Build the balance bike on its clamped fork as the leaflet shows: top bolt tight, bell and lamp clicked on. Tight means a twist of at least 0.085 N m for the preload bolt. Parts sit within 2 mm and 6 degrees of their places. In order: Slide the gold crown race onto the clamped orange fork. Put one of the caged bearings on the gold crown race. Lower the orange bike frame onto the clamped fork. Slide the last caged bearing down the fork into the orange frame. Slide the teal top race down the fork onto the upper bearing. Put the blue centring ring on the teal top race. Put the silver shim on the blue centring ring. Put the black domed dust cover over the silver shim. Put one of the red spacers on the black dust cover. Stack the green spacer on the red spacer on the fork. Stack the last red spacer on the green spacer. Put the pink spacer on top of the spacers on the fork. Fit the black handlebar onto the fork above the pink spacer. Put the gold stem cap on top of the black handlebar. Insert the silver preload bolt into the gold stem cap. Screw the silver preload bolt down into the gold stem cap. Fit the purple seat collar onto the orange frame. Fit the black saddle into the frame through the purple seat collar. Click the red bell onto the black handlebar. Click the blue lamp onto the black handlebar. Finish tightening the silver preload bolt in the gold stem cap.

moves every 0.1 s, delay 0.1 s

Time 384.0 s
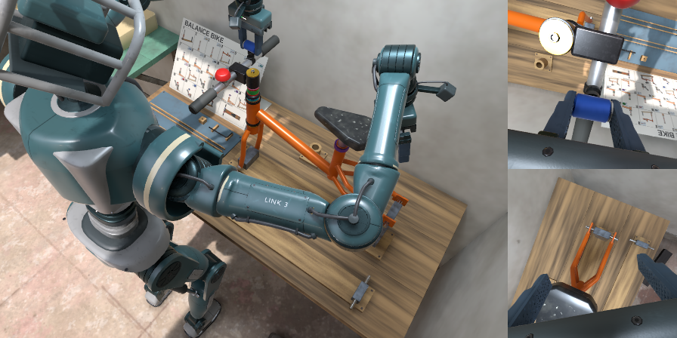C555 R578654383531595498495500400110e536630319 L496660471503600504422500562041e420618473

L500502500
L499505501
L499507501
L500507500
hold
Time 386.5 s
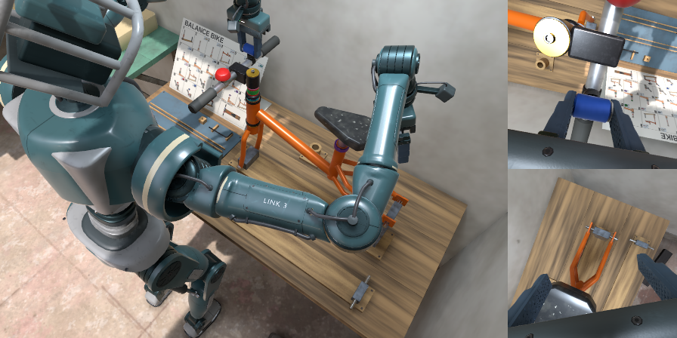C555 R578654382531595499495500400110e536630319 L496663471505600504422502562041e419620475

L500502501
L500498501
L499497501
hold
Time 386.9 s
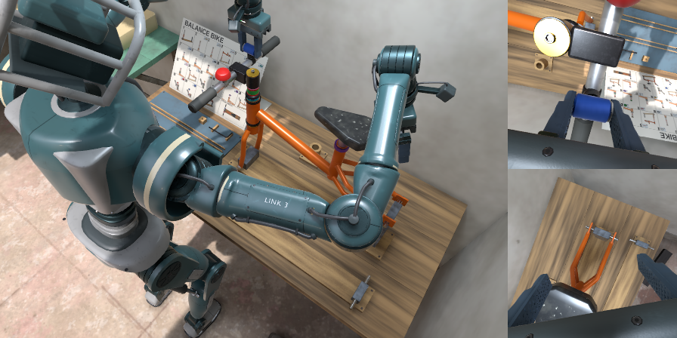C555 R578654383531595498495500400110e536630319 L496663471504600504422500562041e419620474

L499497501
hold
L500497501500500500513
hold
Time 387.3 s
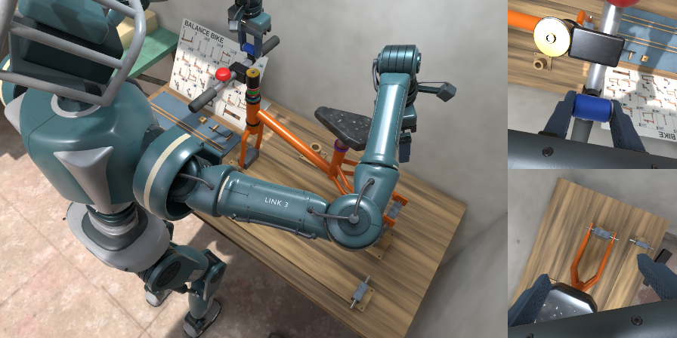C555 R578654383531595498495500400110e536630319 L496662471503600505422500562041e419619474

hold
L500500499
L500498499
L499487499
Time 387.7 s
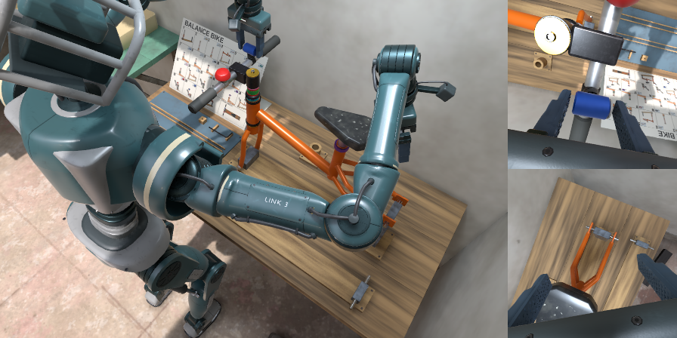C555 R578654383531595498495500400110e536630319 L496662471504600505422500562054e419619474

L495475500
L481472502
L466477505
L456484507
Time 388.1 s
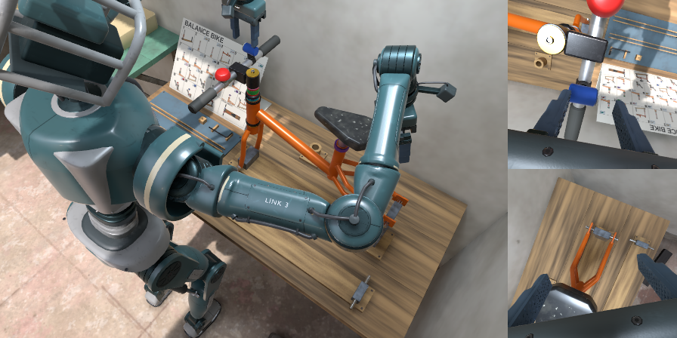C555 R579654383531595499495500400110e536630319 L490652472504600505422500562054e416615474

L453488507
L453490507
L454491506e455491512
L460492505e460487506
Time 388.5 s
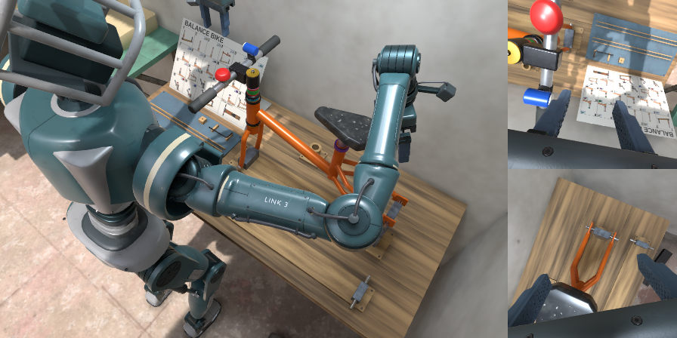C555 R578654383531595498495500400110e536630319 L470646475504600505422500562054e398612484

L470494504e470492503
L484498502
hold
L500500500
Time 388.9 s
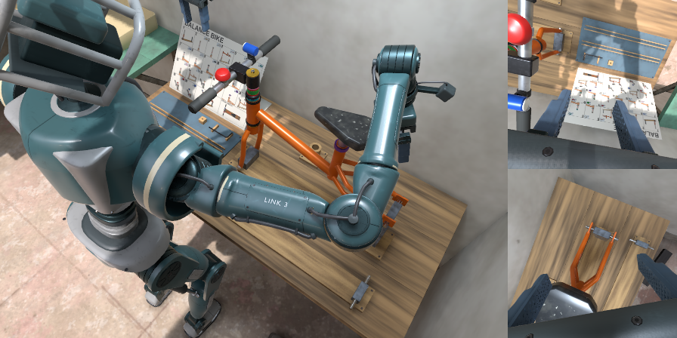C555 R578654383531595498495500400110e536630319 L459644477504600505422500562054e385609486

hold
L502500499499499500466
L509503494499494500500
L518505488499489500500
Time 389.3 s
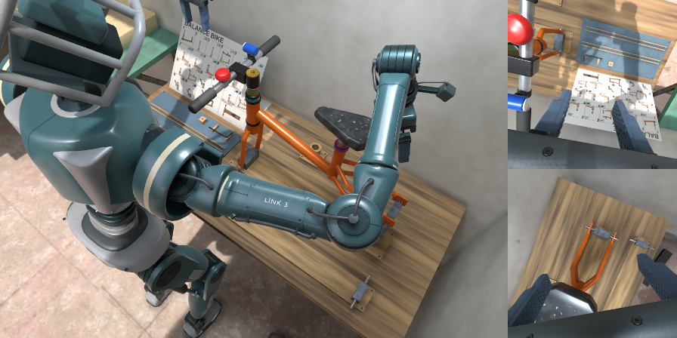C555 R578654383531595498495500400110e536630319 L459644477503600504421500562053e385609486

L524506484499485501500
L527507482499482501500
L527507482499482500500
L527507482499482500500
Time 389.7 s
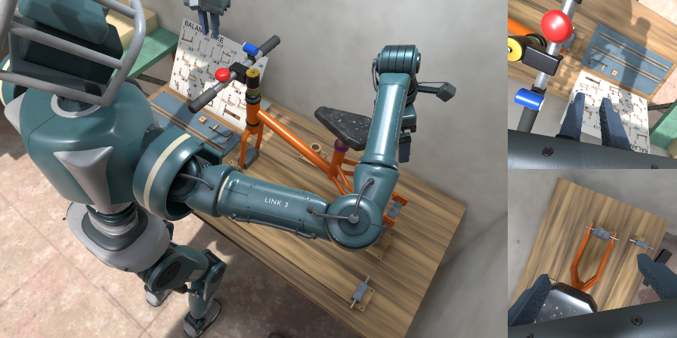C555 R578654383531595498495500400110e536630319 L470647469501600503408500540020e395608483

L527506482499482500500
L528507481499482500500e526496485
L527507481499482500500
L526506482499482500500
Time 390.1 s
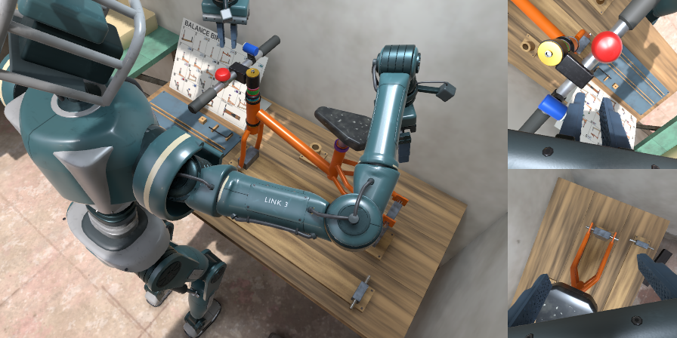C555 R578654383531595498495500400110e536630319 L480650462500600501401500517020e407607477

L524506483499482500500
L523506485499484500500
L522507485500491499500
L520507486500494499500
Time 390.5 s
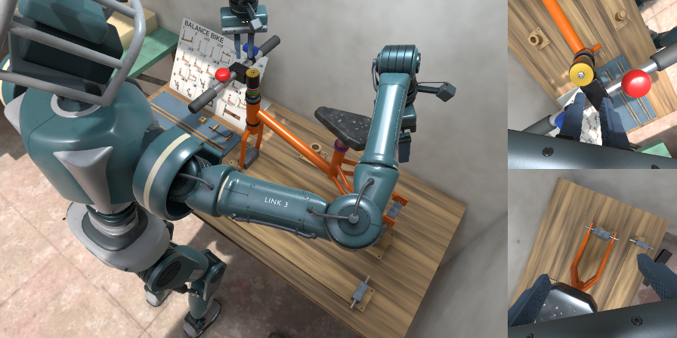C555 R578654383531595498495500400110e536630319 L492653453499600500401499488020e418608469

L512504491500478500500
L504501497500458500500
L500499500500449500500
L499500500500447500500
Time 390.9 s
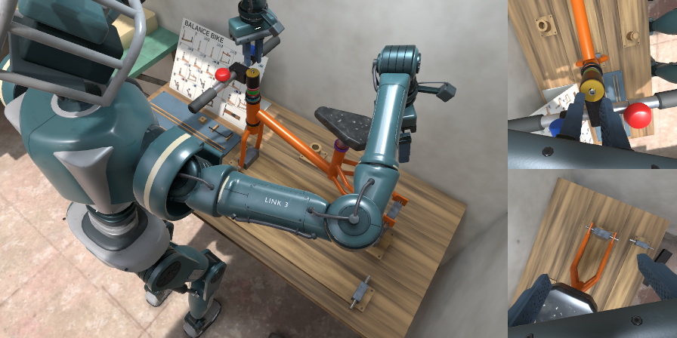C555 R578654383531595498495500400110e536630319 L497655450500600500410500456020e423608465

L500500500501447500500e497489495
L500500500501447500500
L500499499500447500500
L500500500500447500500
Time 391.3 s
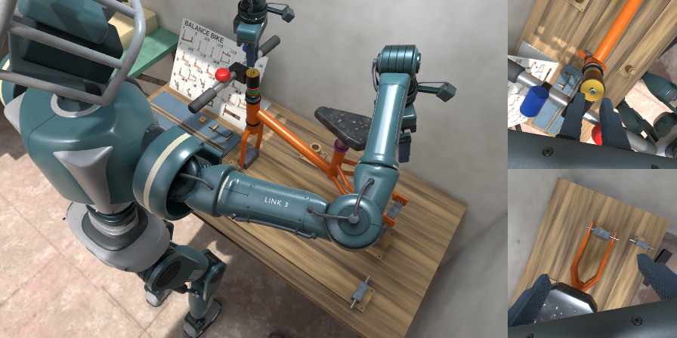C555 R578654383531595498495500400110e536630319 L496655450500600500480500402020e422604463

L500500500500448500500
L500500500500447500500e498489492
L500500500501447500500
L500499500501447500500
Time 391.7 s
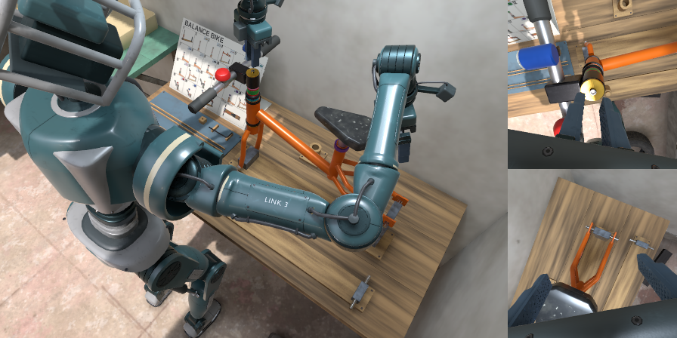C555 R578654383531595498495500400110e536630319 L496655450500600500556500417020e422600461

L500500500500447500500
L500500500500447500500
L500500500500447500500
L500500500500448500500
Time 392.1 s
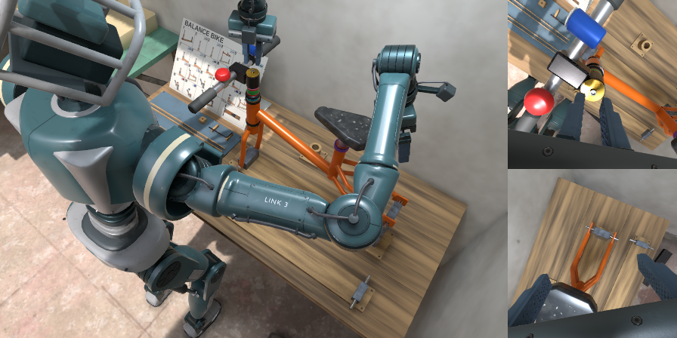C555 R578654383531595498495500400110e536630319 L496654450500600500599500483020e422596457

L500500500500447500500
L500500499500447500500e501489486
L500499499500447500500
L500499500500451500500
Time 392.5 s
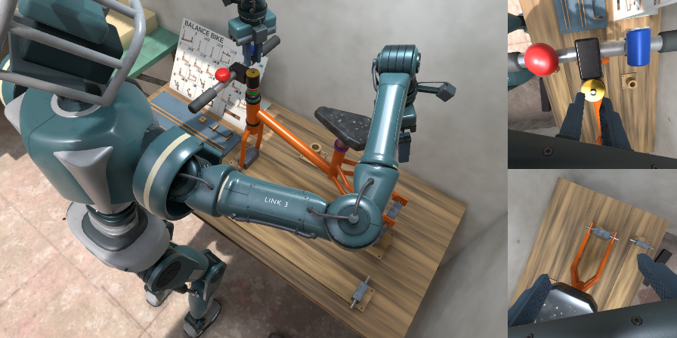C555 R578654383531595498495500400110e536630319 L496655450500600500580500560020e422592452

L500500500500470500500
L500500500500490500500
hold
hold
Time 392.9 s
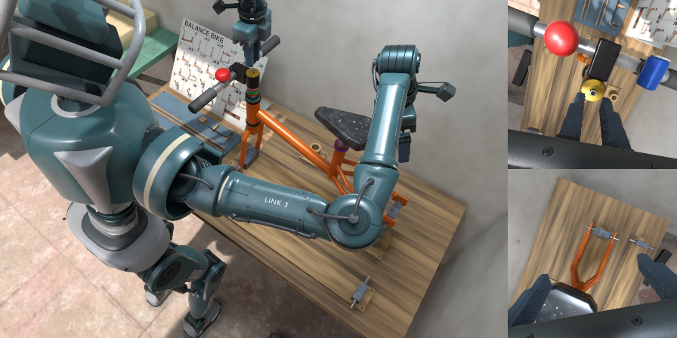C555 R578654383531595498495500400110e536630319 L496654450500600500553500585020e422590449

L499509501
L499517501
L499517501
L500512501
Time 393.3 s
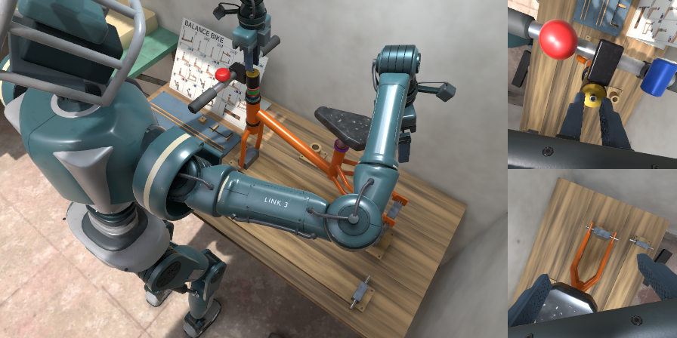C555 R578654383531595498495500400110e536630319 L496659450500600500553500585020e422591450

L500506500
hold
L500500500
L500500500500500500480
hold
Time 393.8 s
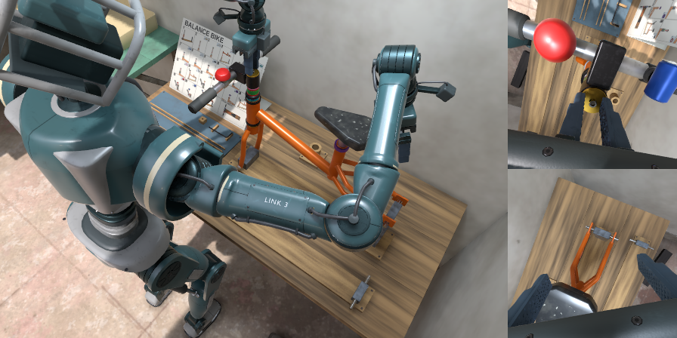C555 R578654383531595498495500400110e536630319 L496661450500600500553500585020e422592451

hold
L500500500
hold
hold
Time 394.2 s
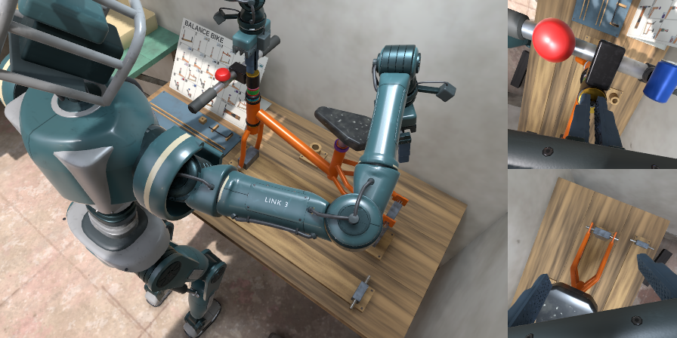C555 R578654383531595498495500400110e536630319 L496662450500600500553500585008e422592451

hold
hold
L500500499500519500500
L500500500500538500500e498511516
L499500500499544500500
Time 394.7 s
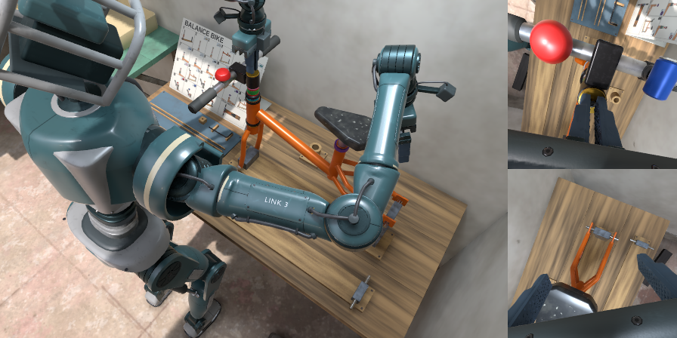C555 R578654383531595498495500400110e536630319 L496662450500600500562499578007e422592451

L499500500499544501500
L499500500500545501500
L498500499500545500500
L498500499500545500500
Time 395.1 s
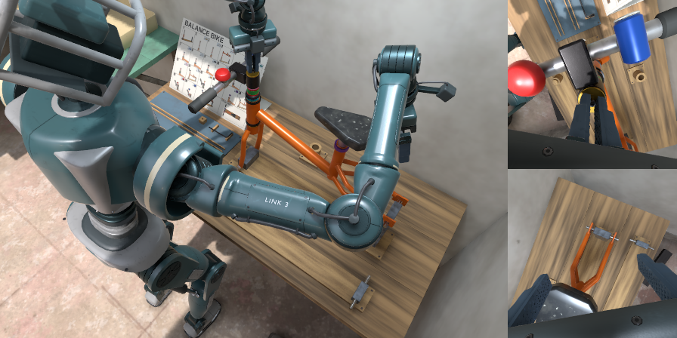C555 R579654383531595498495500400110e536630319 L497662450500600500595500531007e422597457

L498500500500542501500
L497501501500526501500
L498500502500510500500
L498500502
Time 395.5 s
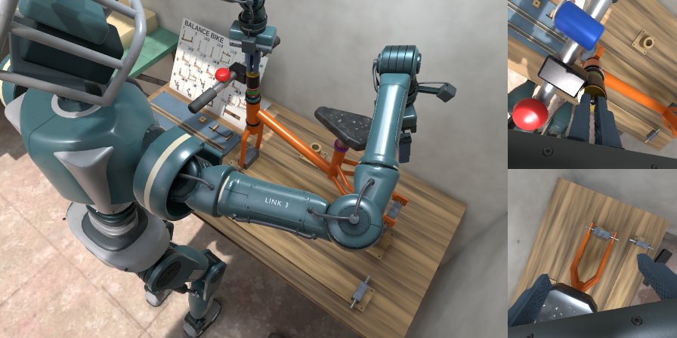C555 R579654383531595498495500400110e536630319 L497661450500600500595500470007e422600460

hold
L498500502501503501500
L498500502501519501500
L498500502500535500500
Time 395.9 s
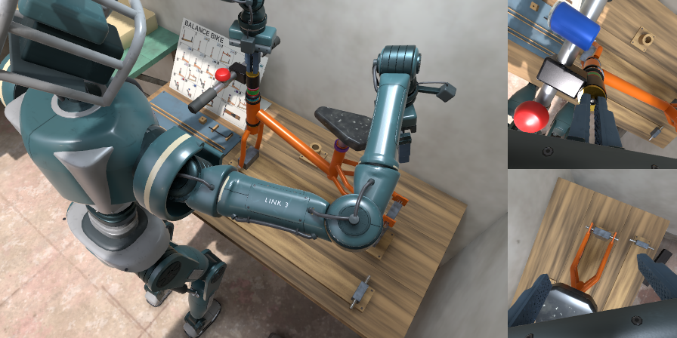C555 R578654383531595498495500400110e536630319 L497661450501600500593499464007e422600461

L498500502500543500500
L498500502500545500500
L498500502500545501500
L499501503501545501500
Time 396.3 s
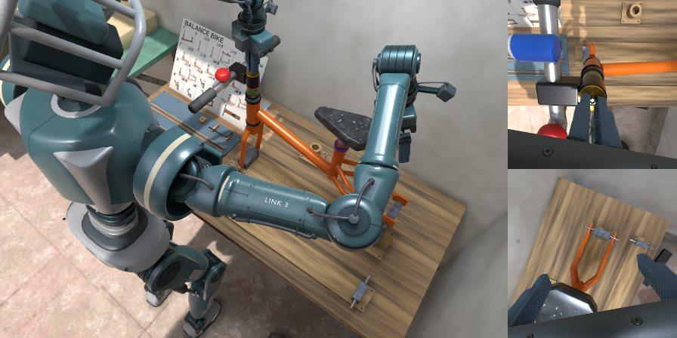C555 R578654383531595498495500400110e536630319 L496661450501600500564499423007e422604463

L499501503501545500500
L499500502500542500500
L499500502500526500500
hold
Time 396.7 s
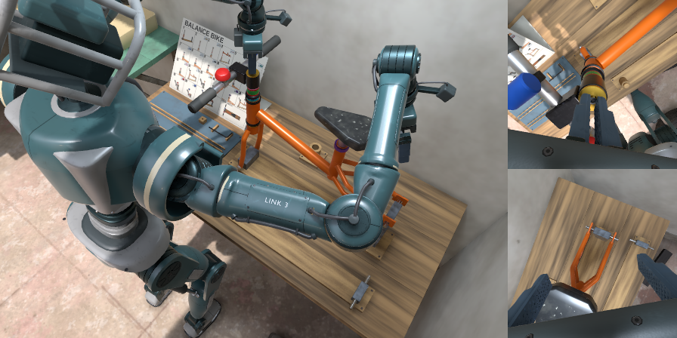C555 R578654383531595498495500400110e536630319 L496661450500600500494500400007e422607465

L499500502500501500500
hold
L499500502500503500500
L499500502500518500500
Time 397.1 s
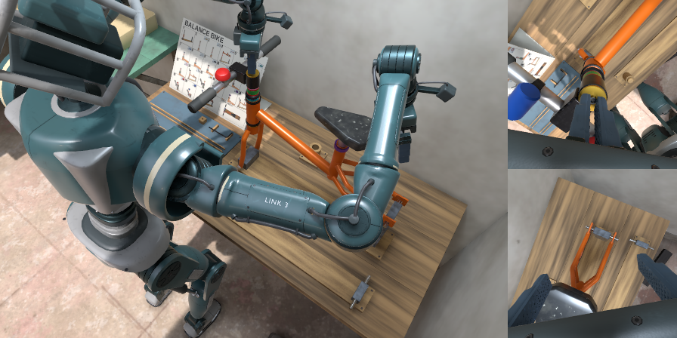C555 R578654383531595498495500400110e536630319 L496661450500600500486500401007e422608466

L499500502500535500500
L499500501500543500500e501504502
L499500501501545500500
L499500501501545500500
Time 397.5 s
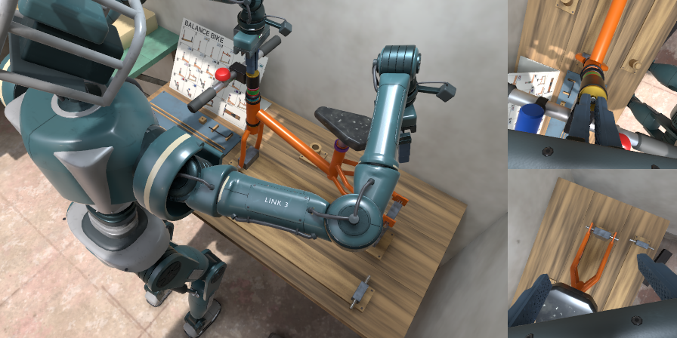C555 R578654383531595498495500400110e536630319 L496661450500600499445500417007e422610467

L499500501500545501500
L499500500500545501500
L498501500500542501500
L498501499500527501500
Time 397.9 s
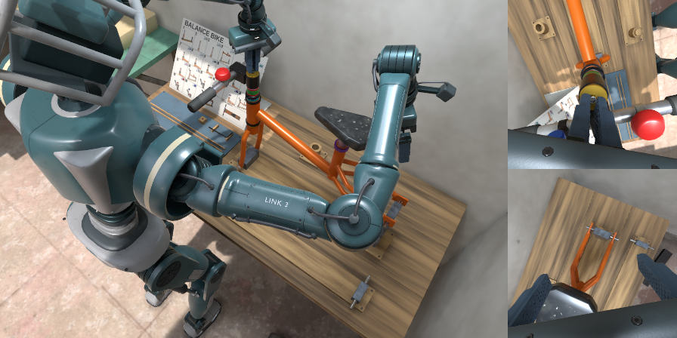C555 R578654383531595498495500400110e536630319 L497661451500600500405501470007e423612468

hold
L498500499499502501500
hold
hold
